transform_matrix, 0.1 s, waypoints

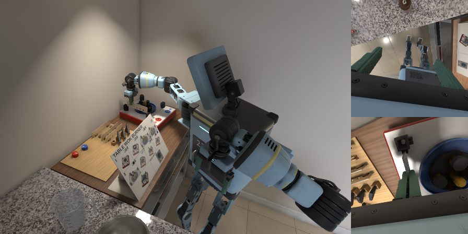R 73 -820 1034, 0 1 -100, -93 -37 0, 2. L 326 165 1287, 0 0 -100, 0 -100 0, 110. Base. Camera 762 402 1825, -59 -60 -54, -76 65 10
right matrix: 0.374 -0.927 -0.005 0.073 -0.927 -0.374 0.006 -0.820 -0.008 0.002 -1.000 1.034; gripper: 0.002
left matrix: 1.000 -0.001 -0.001 0.326 -0.001 -1.000 -0.002 0.165 -0.001 0.002 -1.000 1.287; gripper: 0.110
base: 0.000 0.000 0.000

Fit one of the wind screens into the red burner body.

right matrix: 0.381 -0.924 -0.002 0.073 -0.924 -0.381 0.000 -0.820 -0.001 0.002 -1.000 1.031; gripper: 0.000
left matrix: 1.000 -0.002 0.004 0.326 -0.002 -1.000 -0.002 0.166 0.004 0.002 -1.000 1.287
